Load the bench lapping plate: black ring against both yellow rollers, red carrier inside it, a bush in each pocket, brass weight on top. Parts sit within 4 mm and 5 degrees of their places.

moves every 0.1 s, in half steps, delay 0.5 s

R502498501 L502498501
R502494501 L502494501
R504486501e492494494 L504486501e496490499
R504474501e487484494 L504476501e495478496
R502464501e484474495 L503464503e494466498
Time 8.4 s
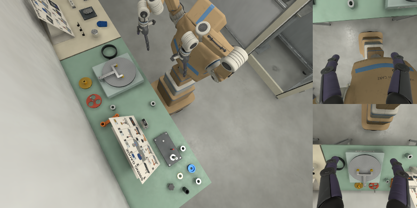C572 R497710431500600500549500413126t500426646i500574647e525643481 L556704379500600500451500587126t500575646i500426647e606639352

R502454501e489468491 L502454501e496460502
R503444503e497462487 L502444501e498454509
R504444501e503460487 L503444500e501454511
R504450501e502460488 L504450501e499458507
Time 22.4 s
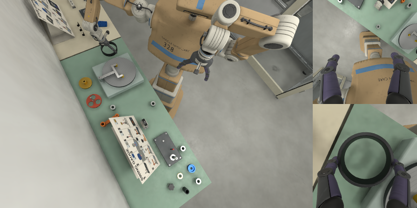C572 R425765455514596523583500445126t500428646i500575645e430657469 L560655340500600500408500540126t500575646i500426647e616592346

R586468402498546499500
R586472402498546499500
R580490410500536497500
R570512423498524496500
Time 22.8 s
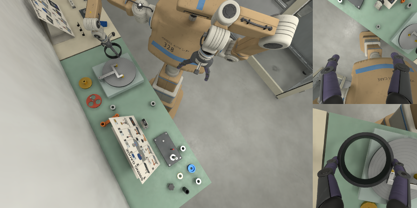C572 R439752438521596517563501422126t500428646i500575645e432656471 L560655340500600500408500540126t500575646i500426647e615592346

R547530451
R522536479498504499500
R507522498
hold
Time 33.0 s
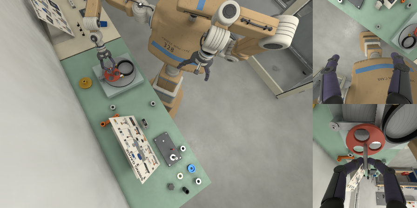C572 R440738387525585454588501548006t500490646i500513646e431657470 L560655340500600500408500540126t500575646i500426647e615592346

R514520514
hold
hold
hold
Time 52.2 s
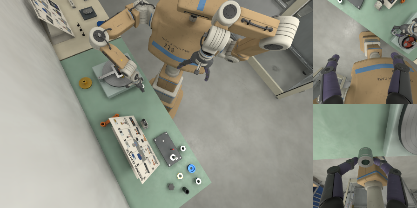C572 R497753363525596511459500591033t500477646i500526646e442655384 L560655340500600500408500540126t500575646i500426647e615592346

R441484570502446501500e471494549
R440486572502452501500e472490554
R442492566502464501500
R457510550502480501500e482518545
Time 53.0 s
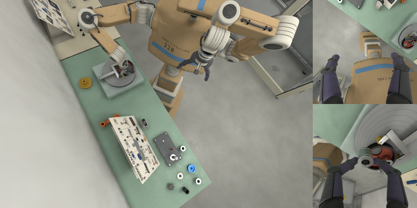C572 R471748391511596525407501537033t500477646i500526646e429649404 L560655340500600500408500540126t500575646i500426647e615592346

hold
R503496503
hold
hold
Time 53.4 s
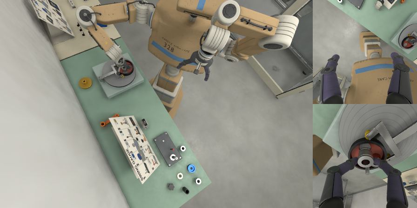C572 R462753401507596527403500524033t500477646i500526646e426654411 L560655340500600500408500540126t500575646i500426647e615592346

hold
R504496498
hold
R506496499
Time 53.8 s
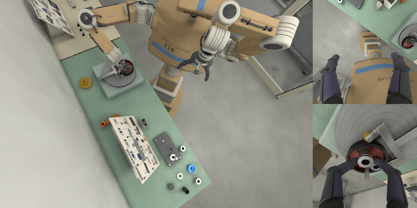C572 R462756401507596527403500525033t500477646i500526646e426656410 L560655340500600500408500540126t500575646i500426647e615592346

hold
hold
hold
R505500504
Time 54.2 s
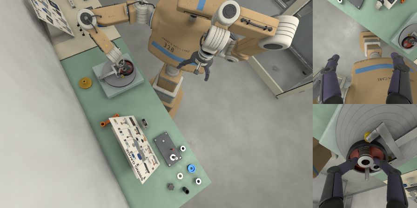C572 R462756401507596527403500525033t500477646i500526646e426656410 L560655340500600500408500540126t500575646i500426647e615592346

R506508505500500503500
R505512504
R504514501e502520494
R503512500e499522504
R502512501
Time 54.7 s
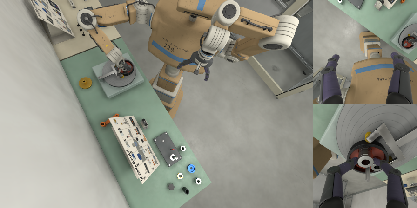C572 R462756400507596527403500525033t500477646i500526646e426656410 L560655340500600500408500540126t500575646i500426647e615592346

hold
R503500503
hold
hold
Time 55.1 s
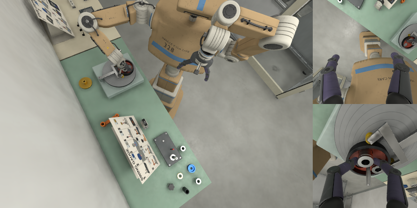C572 R463760401506596527403499524033t500477646i500526646e427659409 L560655340500600500408500540126t500575646i500426647e615592346

R502496501t500527488i500458478
hold
hold
hold
hold
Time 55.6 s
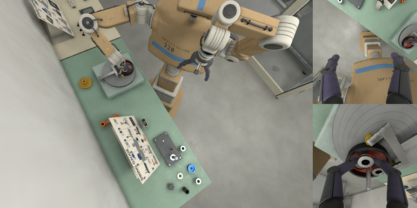C572 R463761401506596527403499525033t500477645i500526646e427661409 L560655340500600500408500540126t500575646i500426647e615592346

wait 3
Rt500520493i500469487
Rt500506499i500490498
Rt500499500i500501500
Rt500497500i500503500
Rt500494500i500505500
Rt500493500i500506500
Ri500503500
Ri500501500
hold
hold
R504476501t500492500i500505500
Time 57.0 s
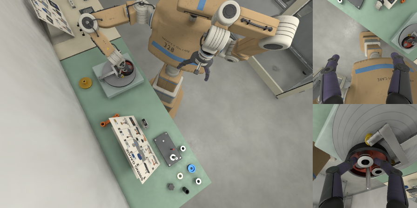C572 R463761401506596527403499525039t500473646i500529647e427661409 L560655340500600500408500540126t500575646i500426647e615592346

R506450499t500491500
R511416496497504500500t500494500i500505500
R521398486493508502500t500499500
R550414463489514504500t500501500
R579442440486520504500e531458433
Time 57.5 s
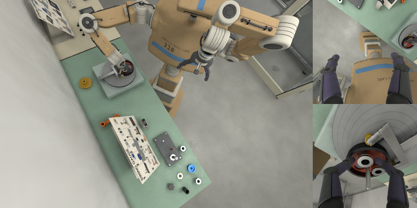C572 R463761401506596527403499525048t500468646i500533647e427661409 L560655340500600500408500540126t500575646i500426647e615592346

R596470426485522506500e550470399
R594488424485522506500
R578496442487518503500
R554496461490512502500
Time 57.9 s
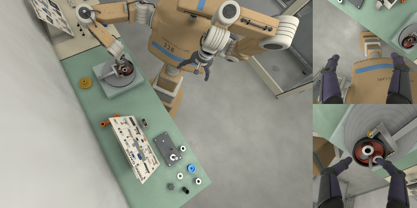C572 R464746399506597524404499527061t500460646i500537647e426652413 L560655340500600500408500540126t500575646i500426647e615592346

R531496481494506501500
R512498494
hold
hold
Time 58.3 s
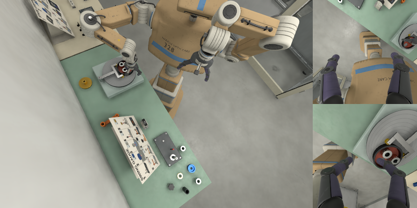C572 R481739385504599513409498541060t500461646i500538647e435646394 L560655340500600500408500540126t500575646i500426647e615592346

hold
hold
hold
hold
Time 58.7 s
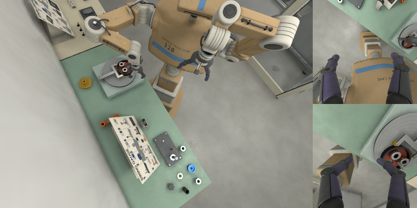C572 R488739379503600508411499546060t500461646i500538647e441646387 L560655340500600500409500540126t500575646i500426647e615592346

R500498503
hold
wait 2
B501502500
B504506500
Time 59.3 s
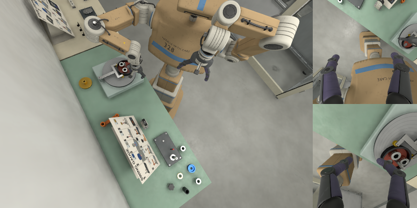C572 R488739379504600508411500546060t500461646i500538647e441646387 L560655340500600500408500540126t500575646i500426647e615592346

B509513500
B515520500
B519527500
B524534500
B528539501
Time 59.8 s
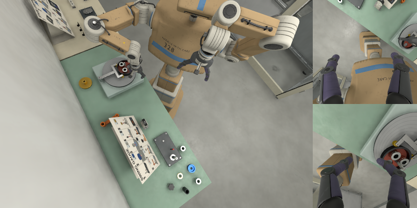C572 R488739379504600508411500546060t500461646i500538647e441646387 L560655340500600500408500540126t500575646i500426647e615592346

B532544501
B535549500
B538554500
B539556501
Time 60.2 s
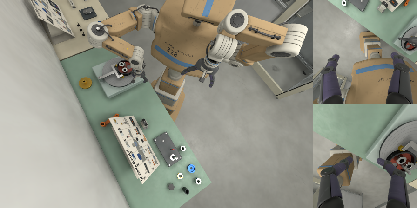C572 R494739369504600508411500546060t500461646i500538647e446646379 L566655330500600500408500540126t500575646i500426647e621592338

B541558501
B542559500
B542559500
B543560501
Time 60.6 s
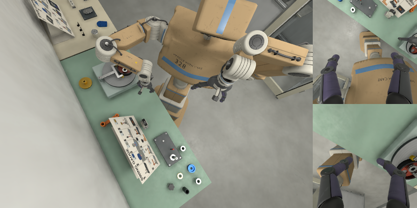C572 R504739352504600508411500546060t500461646i500538647e457646360 L576655313500600500408500540126t500575646i500426647e632592319

B542559501
B540557500
B538554500
B535549501
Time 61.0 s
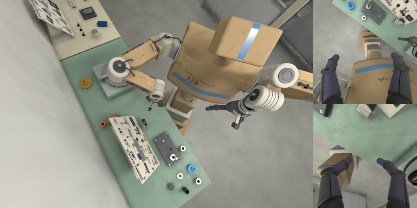C572 R522739323504600508411500546060t500461646i500538647e472646335 L594655284500600500408500540126t500575646i500426647e647592294

B531544501
B528539500
B524534500
B519527500
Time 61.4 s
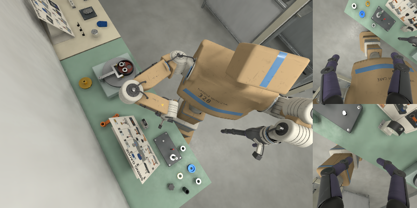C572 R537739298504600508411499546060t500461646i500538647e487646309 L609655258500600500408500540126t500575646i500426647e662592268

B514520500
B509513500
hold
hold
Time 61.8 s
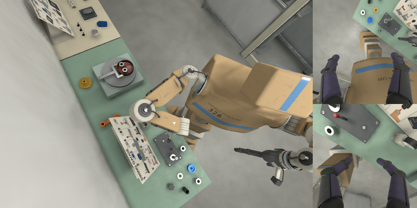C572 R547739281503600508411499546060t500461646i500538647e499646289 L620655242500600500408500540126t500575646i500426647e674592249

hold
hold
hold
hold
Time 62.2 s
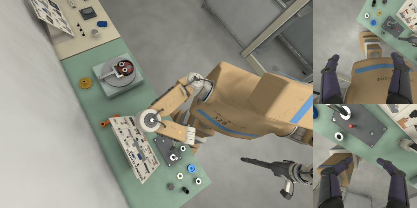C572 R553739271503600508411499545060t500461646i500538647e505646279 L626655232500600500408500540126t500575646i500426647e680592239

hold
hold
R513508493499502502500
R529520480496506502500
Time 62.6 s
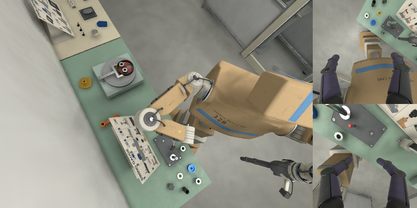C572 R553739272504600508411500546060t500461646i500538647e505646279 L625655233500600500408500540126t500575646i500426647e680592239

R553536463491514505500
R570550448485522509500
R579564443481526511500
R580574442479528514500
